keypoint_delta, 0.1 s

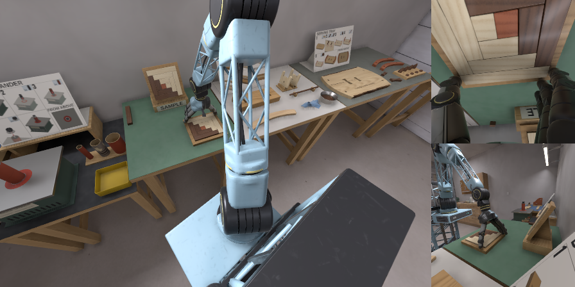R -97 706 777, -9 96 26, -98 -3 -22, 152, tips 0 -99 172, 30 99 175, 0 86 180, -30 87 180. Base. Camera 748, 0 79 61, 100 0 0

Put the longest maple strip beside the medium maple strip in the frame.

R500498500500500500500501500t500499500i500500499m500505497r500505497 B500500500
